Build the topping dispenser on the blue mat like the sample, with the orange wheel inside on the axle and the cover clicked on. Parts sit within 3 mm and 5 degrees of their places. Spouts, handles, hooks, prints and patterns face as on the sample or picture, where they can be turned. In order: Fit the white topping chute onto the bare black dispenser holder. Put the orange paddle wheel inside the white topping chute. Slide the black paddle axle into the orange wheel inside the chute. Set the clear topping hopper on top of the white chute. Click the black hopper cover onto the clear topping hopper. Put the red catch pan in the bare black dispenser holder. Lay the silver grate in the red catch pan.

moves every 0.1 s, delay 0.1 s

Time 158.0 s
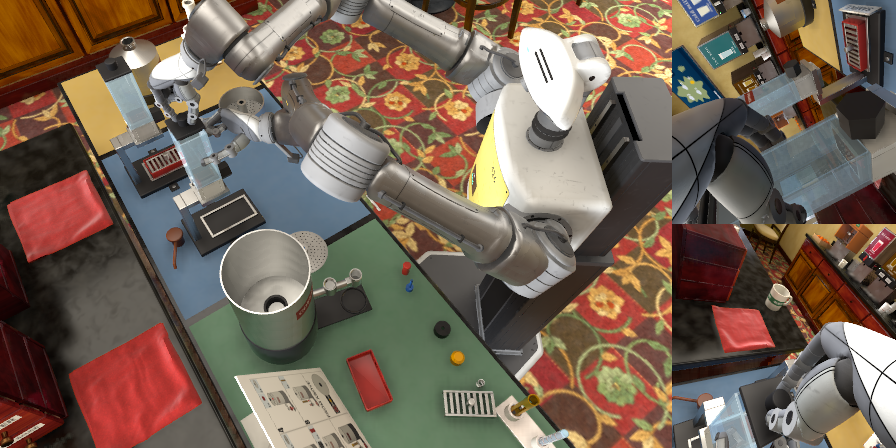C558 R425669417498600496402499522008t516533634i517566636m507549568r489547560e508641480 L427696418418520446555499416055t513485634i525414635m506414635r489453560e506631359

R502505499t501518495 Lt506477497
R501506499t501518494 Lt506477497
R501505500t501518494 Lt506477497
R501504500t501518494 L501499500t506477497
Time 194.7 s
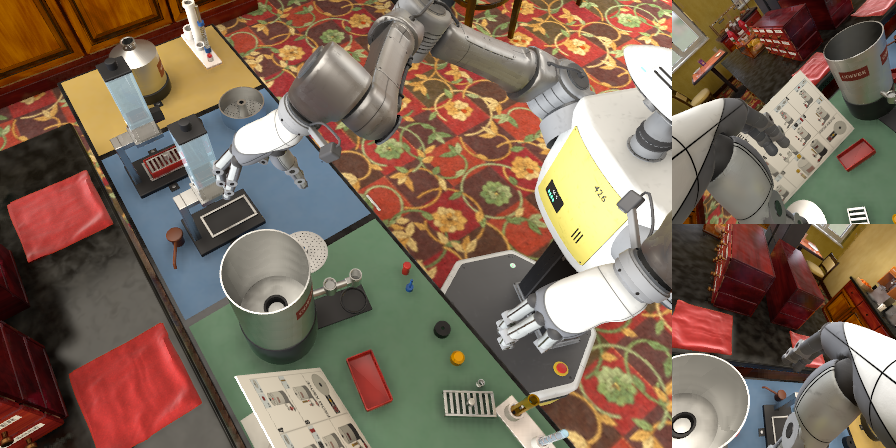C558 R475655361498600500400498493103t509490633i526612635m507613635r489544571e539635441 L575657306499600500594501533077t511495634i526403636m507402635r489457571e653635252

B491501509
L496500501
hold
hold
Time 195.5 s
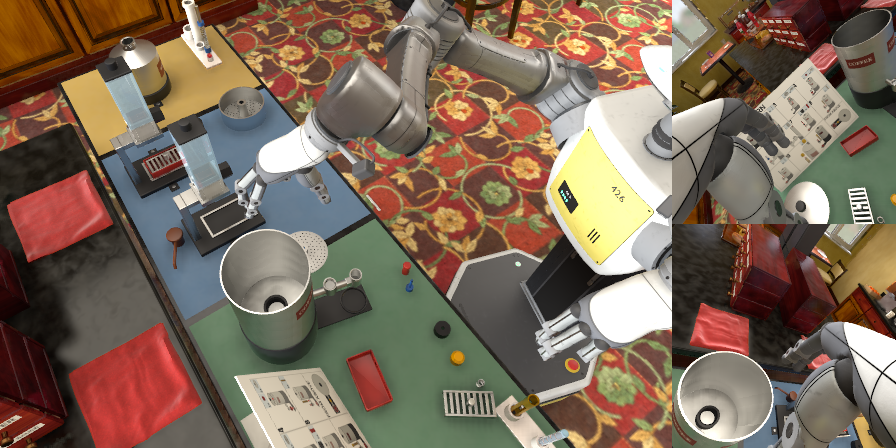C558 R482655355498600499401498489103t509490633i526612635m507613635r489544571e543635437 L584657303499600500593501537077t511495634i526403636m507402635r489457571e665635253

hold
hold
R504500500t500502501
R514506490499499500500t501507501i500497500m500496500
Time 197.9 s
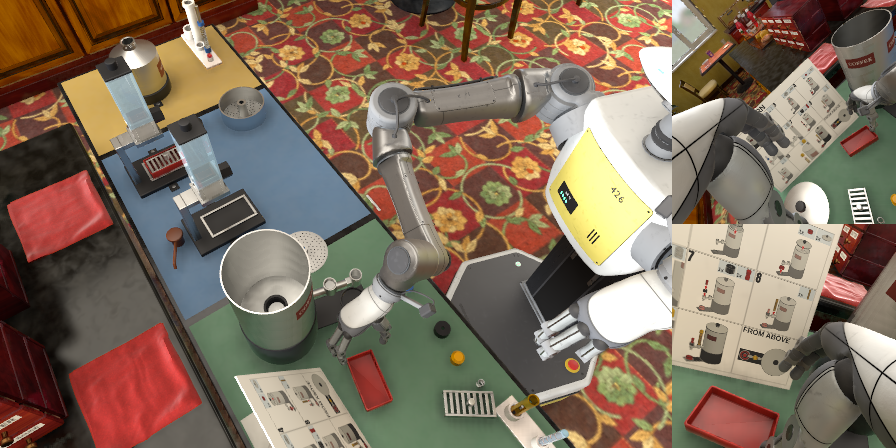C558 R515741323509596474406500466076t511505634i525597635m507598635r489544571e531686435 L584657304500600500593500537077t511495634i526403636m507402635r489457571e664635253

R500526501e502517498
R500513501
hold
hold
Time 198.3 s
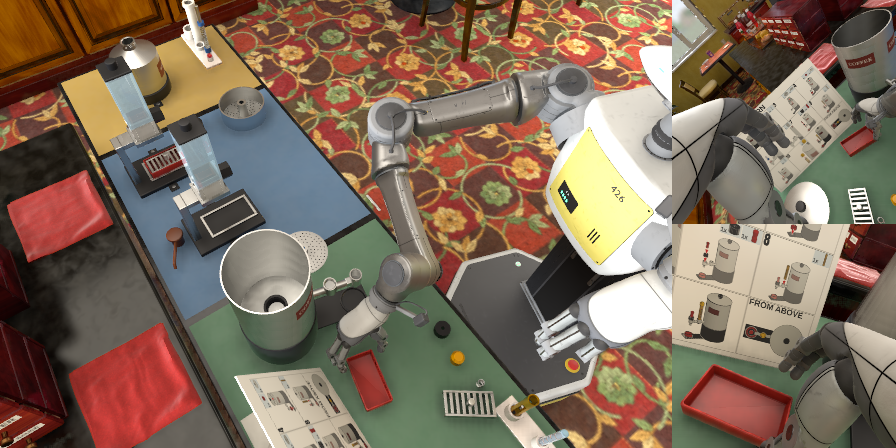C558 R515754323510596473406500465076t511505634i525597635m507598635r489544571e532694435 L584657303500600500593500537077t511495634i526403636m507402635r489457571e664634253

hold
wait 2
R500498501
hold
R500499501
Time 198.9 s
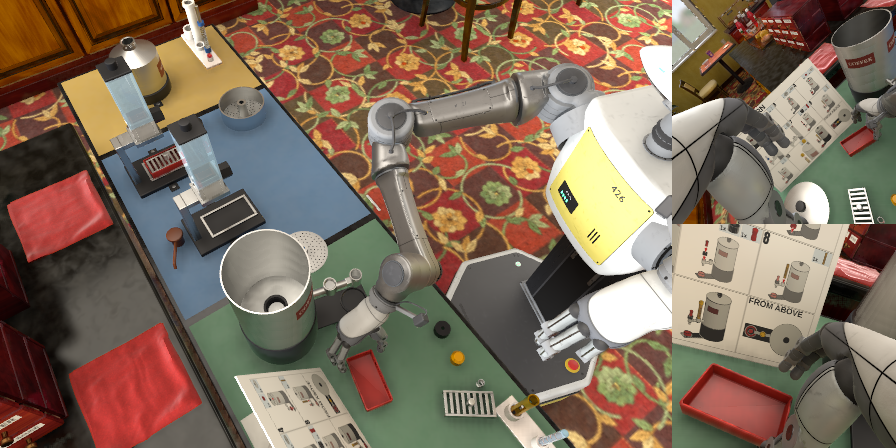C558 R515754323510596473406500465076t511505634i525597635m507598635r489544571e532694436 L584657303500600500593500537077t511495634i526403636m507402635r489457571e664635253

hold
hold
R502508500500499500500
R503517499500498500500t500501500i500498500m500498500
R502519499t500502500m500499500
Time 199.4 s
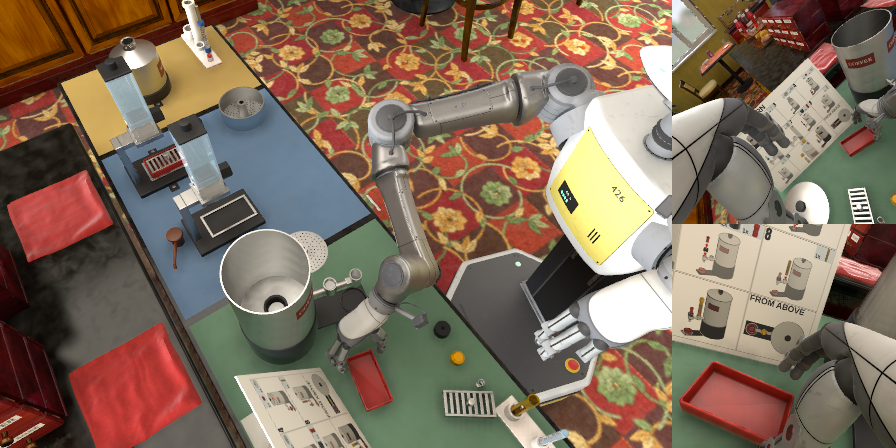C558 R515756323510596473407500464076t511505634i525597635m507597635r489544571e532695435 L584657304500600500593500537077t511495634i526403636m507402635r489457571e664635253

R501514500t500509500i500496500m500496500r500500498
R501507501t500502500i500499500m500498500r499500500
R501501501t500505500i500496500m500496500r500500499
Rt500497500i500501500m500501500r500500501
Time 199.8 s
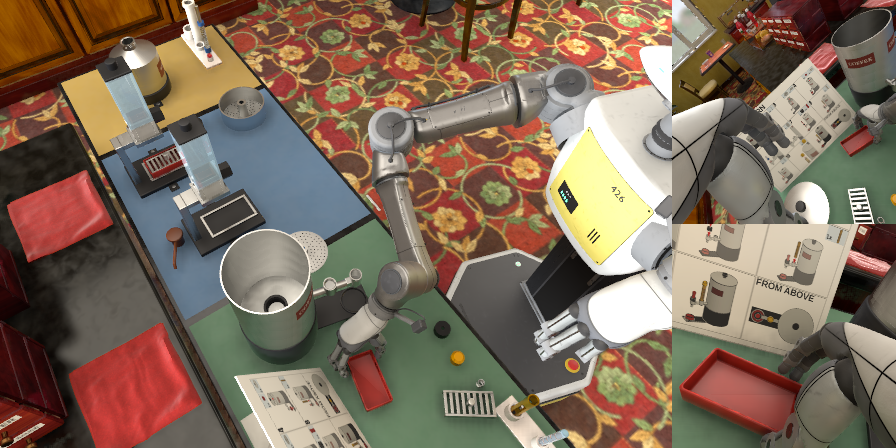C558 R515762322510596473407500463068t512510634i525594635m507594635r489544571e533700435 L584657303500600500593500537077t511495634i526403636m507402635r489457571e664635253

Rt500501500i500498500m500499500
Rt501503500i500496500m500496500
hold
Rt501504500i500495500m500495500
Rt501504500i500495500m500495500
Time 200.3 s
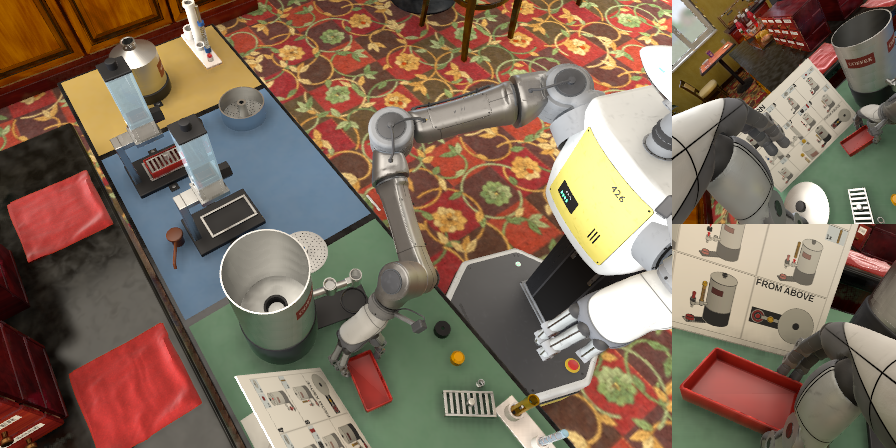C558 R515762322510596473407500463061t512512634i525590635m507590635r489544571e533700435 L584657303500600500593500537077t511495634i526403636m507402635r489457571e664635253

Rt500505500i500498500m500498500
Rt501517498i500493499m500493498r500500497
Rt502529495i499488499m500488497
Rt502529495i499487499m500487497r500500497
Rt502527495i499485498m500486497r500500497
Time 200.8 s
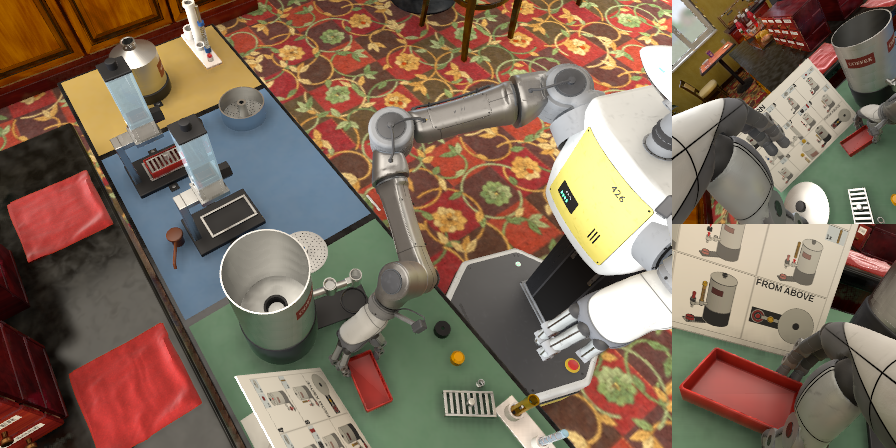C558 R515762322510596473407500463057t513515634i526588635m507588635r489544569e533700435 L584657303500600500593500537077t511495634i526403636m507402635r489457571e664635253

Rt501524496i499487499m500487498r500500497
Rt501521497i499488499m499489498r500500497
Rt501520497i499490499m499490498r500501497
R501496502t501517498i499491499m499491499r500501497
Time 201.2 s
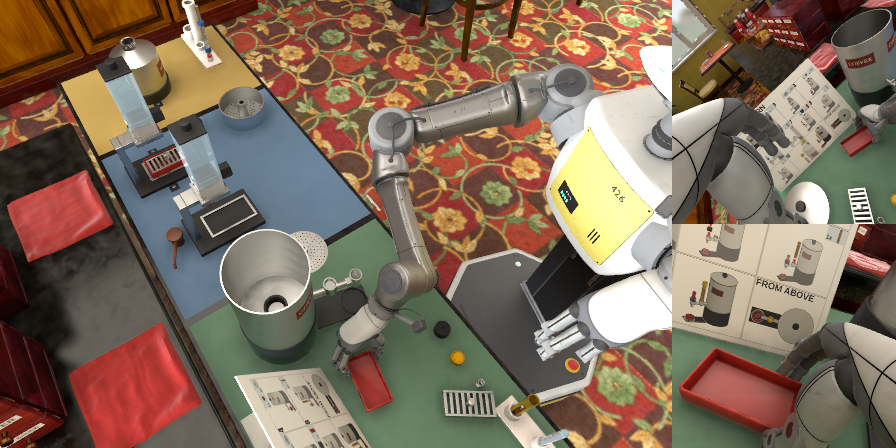C558 R515762322510596473407500463057t513514634i526587635m507588635r489544565e533700435 L584657303500600500593500537077t511495634i526403636m507402635r489457571e664635253

R501479503500501500500t501516498i499492499m500492499r500501497
R502461505500502500500t501515498r500501497e496474504
R505449511500505500500t501515498e495465506
R509445516500508499500t501515498r500501499e496465509
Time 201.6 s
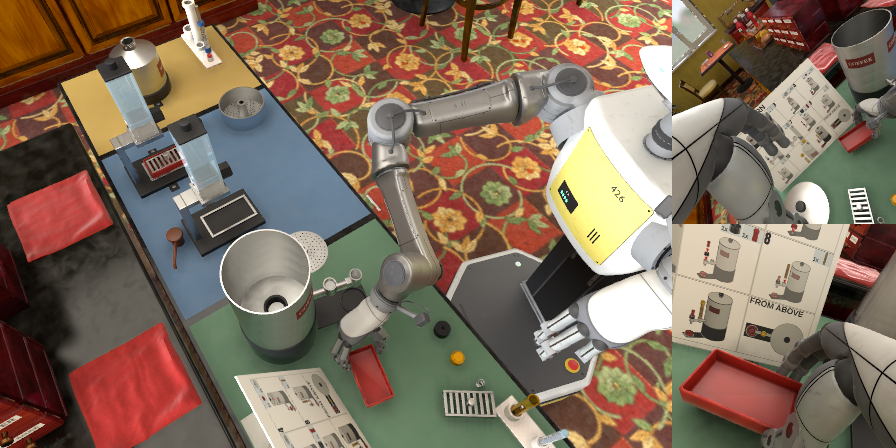C558 R516751324510596473406500466057t513514634i525588635m507588635r489545561e532695436 L584657303500600500593500537077t511495634i526403636m507402635r489457571e664634253

R510444519501510499500t501515499m500493499r500501499e497464509
R510445521501510499500t501516498e499464509
R510446521501509499500t501516498e501464508
R510445521501509499500t501517498m500492499e502463509
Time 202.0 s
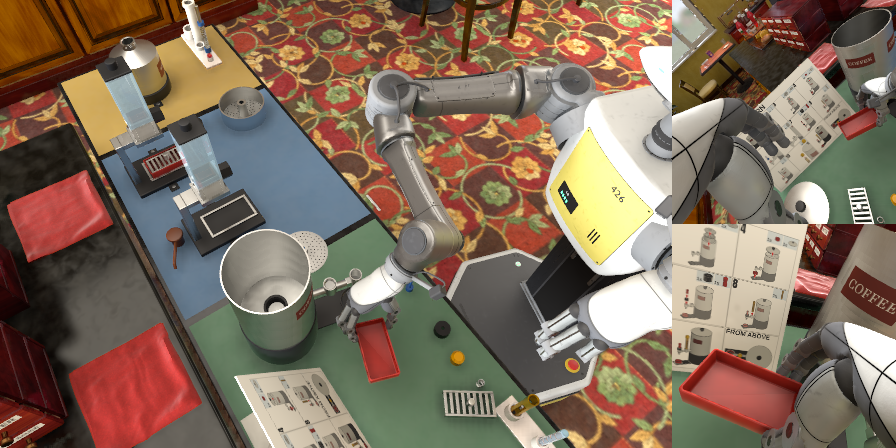C558 R520728332507596471402500479057t513514634i525587635m507588635r489546560e531680440 L584657303500600500593500537077t511495634i526403636m507402635r489457571e664635253

R510447524501510499500t501517498e503465512
R508448527501510500500t501516498e504466514
R504452532501509499500t501516498e506467519
R499455537501509499500t501516498
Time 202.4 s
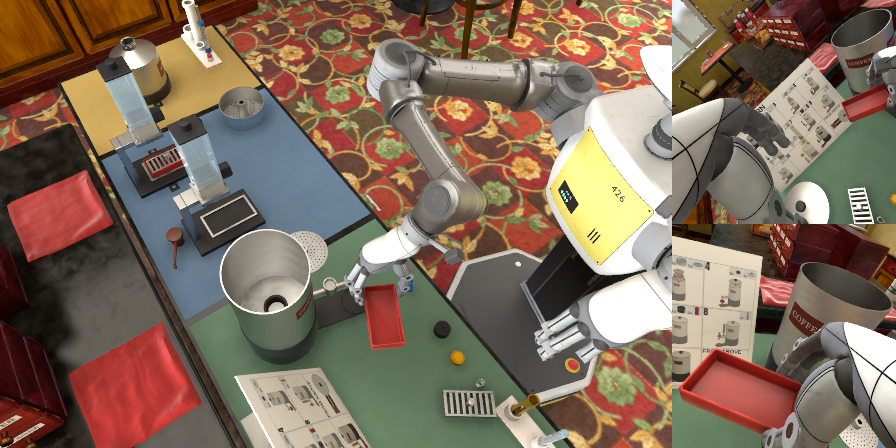C558 R523707342503596471400501493057t513514634i525587635m507588635r489546560e532665446 L584657303500600500593500537077t511495634i526403636m507402635r489457571e664634253

R494460543501510499500t501516498
R490466547501510499500t501516498
R486472549501509499500t501516498
R484476551501509499500t501516498
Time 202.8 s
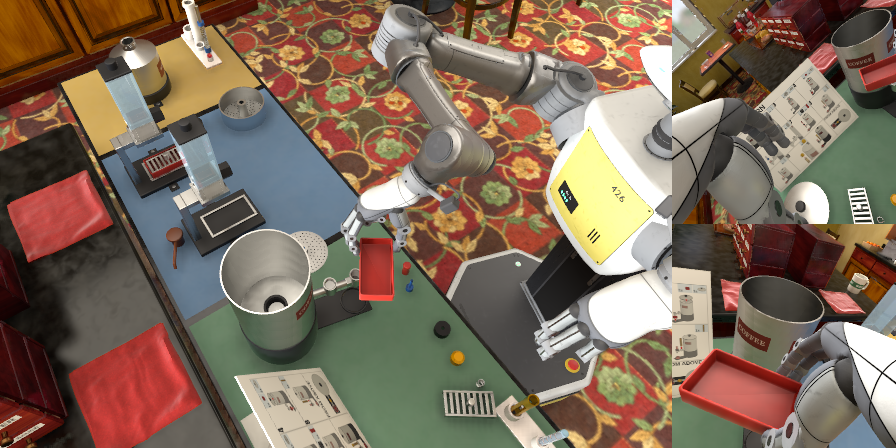C558 R519691360500596472400502507057t513514634i525587635m507588635r489546560e535654459 L584657304500600500593500537077t511495634i526403636m507402635r489457571e664635253

R481481553501510499500t501516498e512491541
R479486553501510499500t501516498e514492540
R478490553500510500500t501516498
R477493552500510500500t501516498
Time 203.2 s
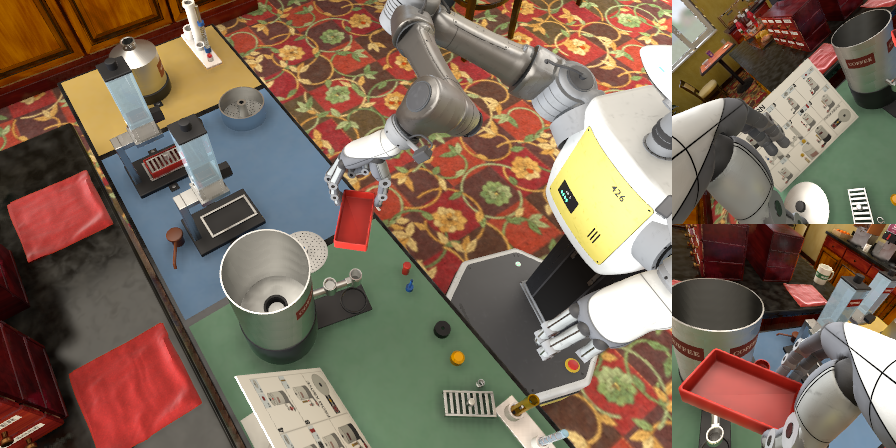C558 R510684381497596472402503521057t513514634i525587635m507588635r489546560e540650477 L584657304500600500593500537077t511495634i526403636m507402635r489457571e665635253

R475495553501510500500t501516498
R475498552501509499500t501516498
R475500551500509499500t501516498
R474501551500510500500t501516498e515504527
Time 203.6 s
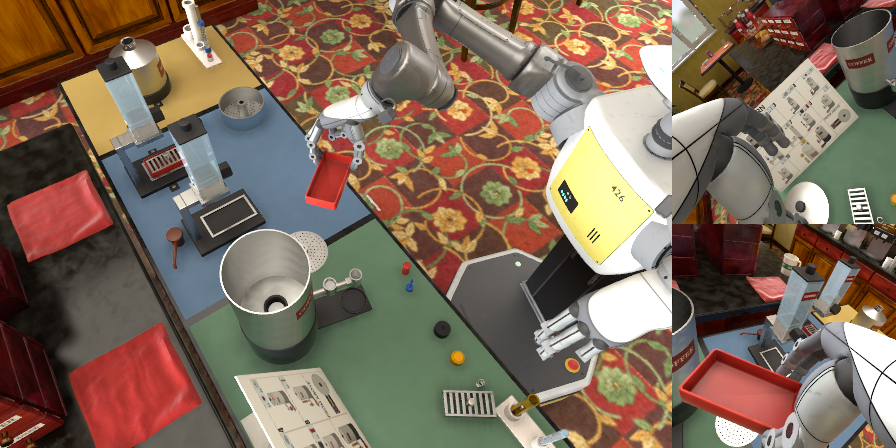C558 R499683403494596473406504534057t513514634i525587635m507588635r489546560e546651492 L584657304500600500593500537077t511495634i526403636m507402635r489457571e664635253

R473504550501510500500t501516498e514504524
R473507549501510500500t501516498e512506520
R472511547500510500500t501516498e510509518
R471514546500510500500t501516498e508510515
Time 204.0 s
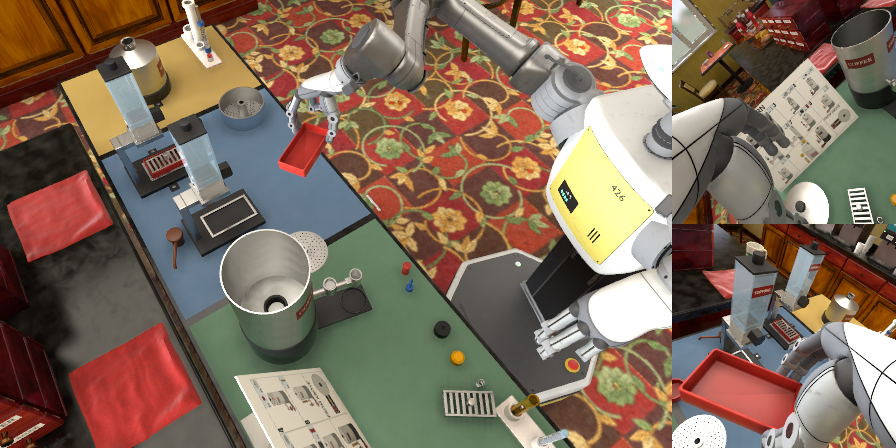C558 R487685424491596474412505547057t513514634i525587635m507588635r489546560e552654503 L584657304500600500593500537077t511495634i526403636m507402635r489457571e665635253

R470521542500510500500t501516498e505511511
R471527536500509500500t501516498
R471535528501510500500t501516498
R472542520501510500500t501516498
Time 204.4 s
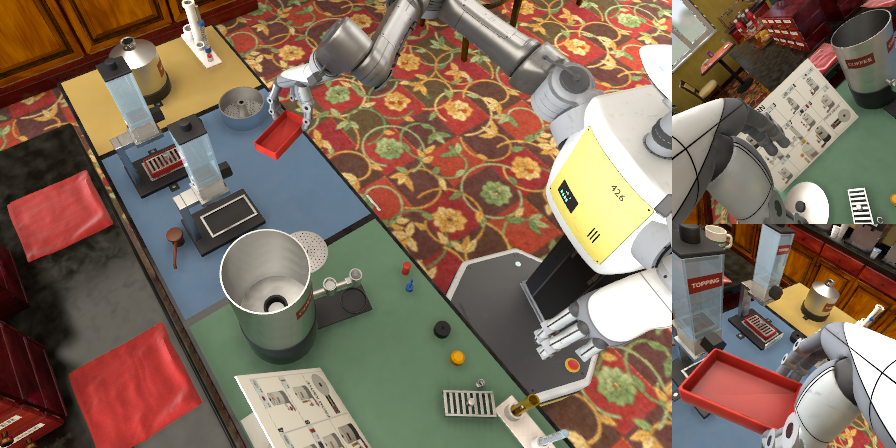C558 R474695441489596476419506559057t513514634i525587635m507588635r489546560e555658509 L584657304500600500593501537077t511495634i526403636m507402635r489457571e664635253

R476548507500510501500t501516498
R480551497500510501500t501516498
R482553490500510500500t501516498e480525479
R483552486500509500500t501516498e479525475
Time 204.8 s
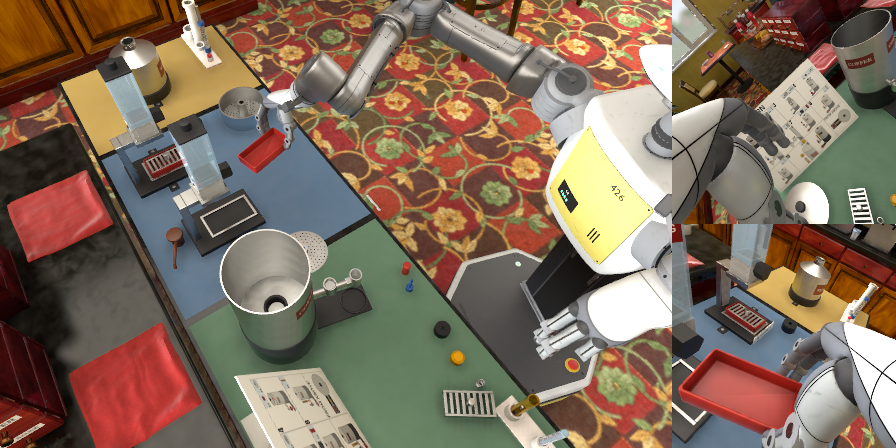C558 R463716444486597478429506570057t513514634i525587635m507588636r489546560e550668505 L584657304500600500593501537077t511495634i526403636m507402635r489457571e664635253

R482551484500509501500t501516498e479528472
R480550483500510501500t501516498e479529468
R475547480499510500500t501516498
R471541477499509500500t501516498
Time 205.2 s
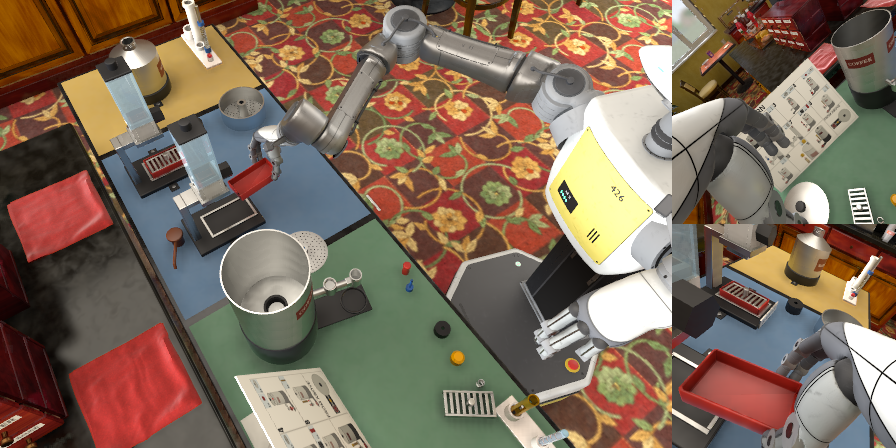C558 R454738438484597480440506579057t513514634i525587635m507588635r489546560e542678494 L584657304500600500593501537077t511495634i526403636m507402635r489457571e664635253

R469531475500506501500t501516498m499492498
R470520475t501516498
R476513479t501516498
R485509485500500501500t501516499
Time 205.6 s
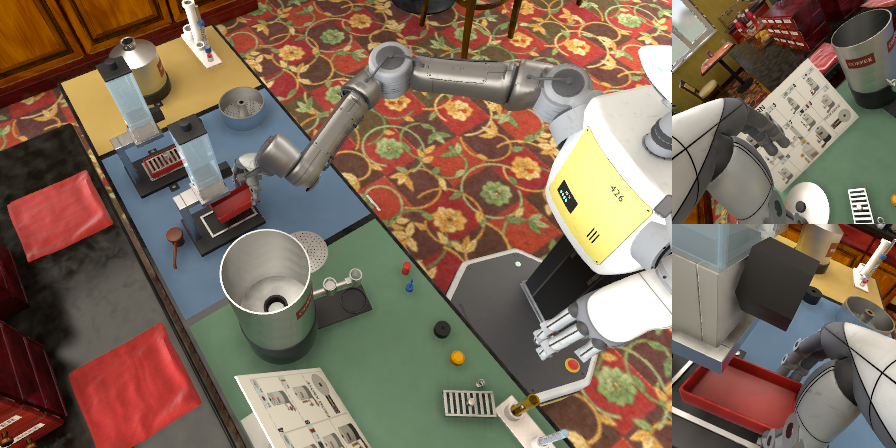C558 R441750428483597481445507584057t513514634i525587635m506588635r489546560e534689475 L584657304500600500593500537077t511495634i526403636m507402635r489457571e664635253

R493505491t501517498
Rt501517498
Rt501518498
Rt501517498
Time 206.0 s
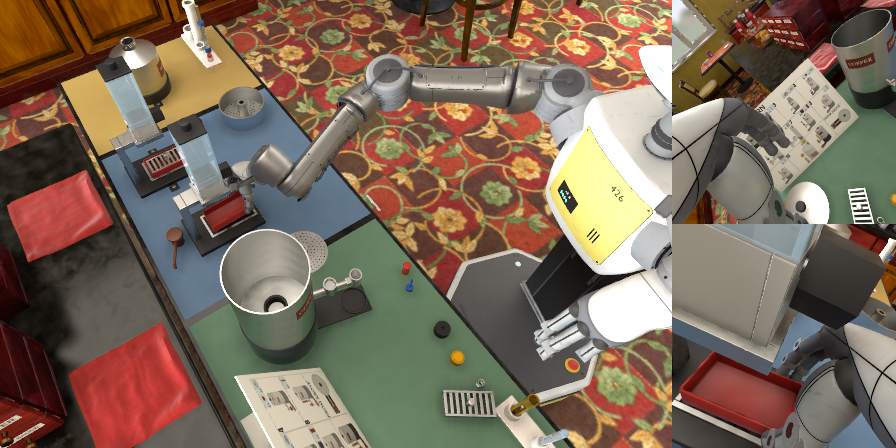C558 R438753425483597481445507584057t513514634i525587635m506587635r489546560e532691468 L584657304500600500593500537077t511495634i526403636m507402635r489457571e665635253

Rt501517498
Rt501517498
R501499500t501517498
Rt501517498
R501499500t501517498
Rt501517498
Rt501517498
Rt501517498
R501501501499500501500t501517498
R501504502498501503500t501517498
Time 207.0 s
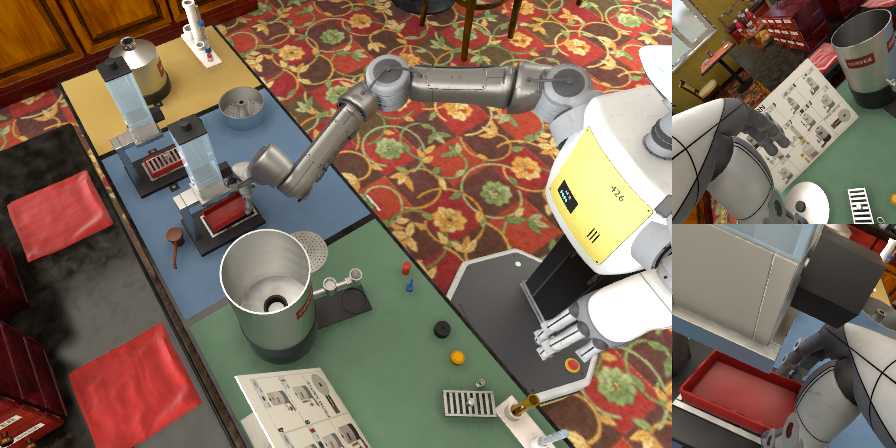C558 R438753425482597481445507583057t513514634i525587635m506588635r489546560e532692467 L584657304500600500593500537077t511495634i526403636m507402635r489457571e665635253

R500506503t501517498
R499505502t501517498
R498504501499500501500t501517498e499502495
R498503501t501517498e499502495
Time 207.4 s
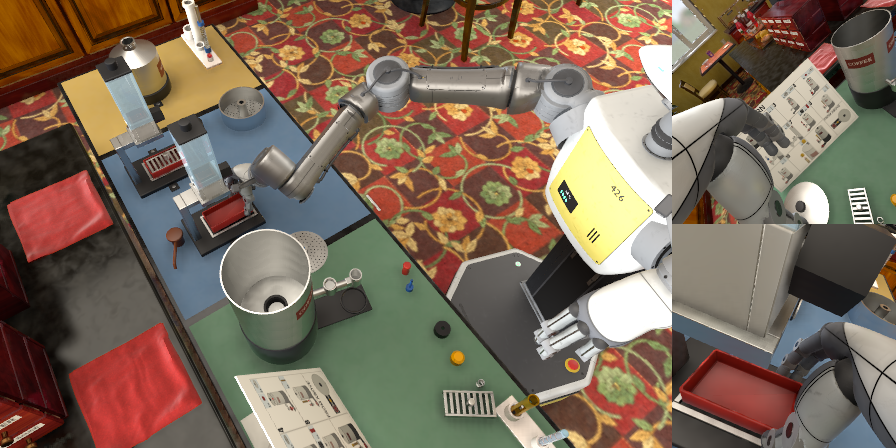C558 R437755425480596479446507584057t513514634i525587635m506588635r489546560e533693469 L584657304500600500593500537077t511495634i526403636m507402635r489457571e665635253

R500503501501500502500t501517498e498501495
R502503500502500504500t501517498e499503498
R503503499503500505500t501517498
R504503499502500504500t501517498
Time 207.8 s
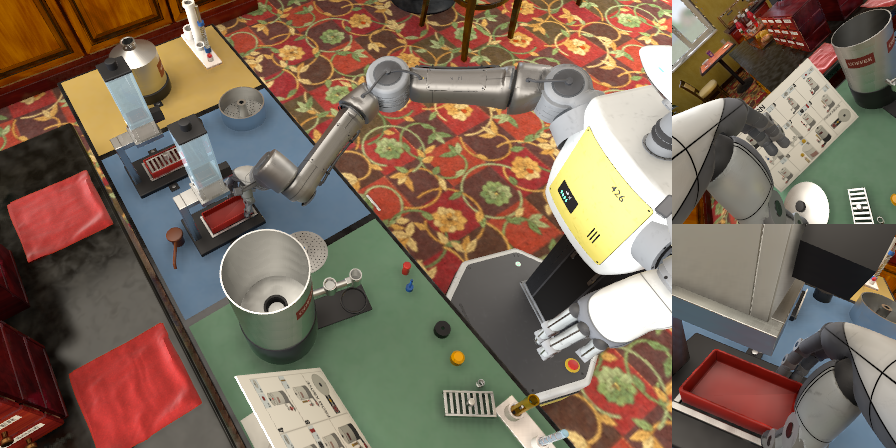C558 R437757425476595481446503584057t512514634i525587635m506587635r489546560e533693469 L584657304500600500593500537077t511495634i526403636m507402635r489457571e665635253

R503502500501501503500t501517498
Rt501517498
R502500500t501517498
Rt501517498
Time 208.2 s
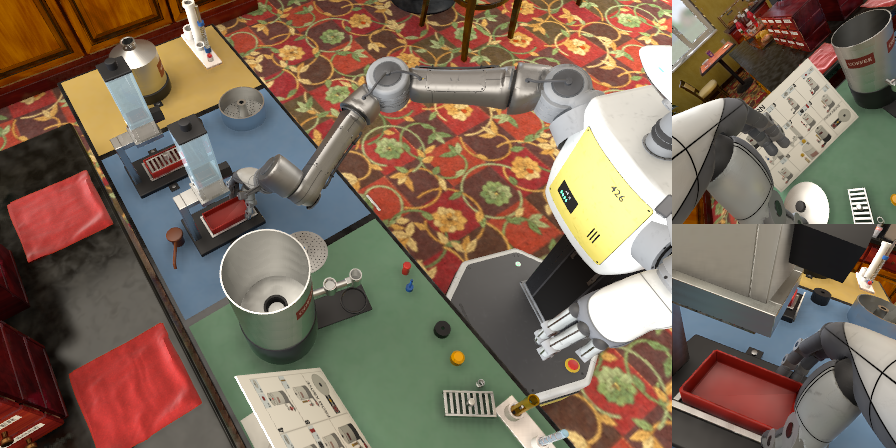C558 R437758425473595483446500584057t512514634i525587635m507588635r489546560e533694469 L584657304500600500593500537077t511495634i526403636m507402635r489457571e665635253

Rt501518498
Rt500509499i500496500m500496500
Rt500499500i500499500m500500501
R501500501i500501500m500501500
hold
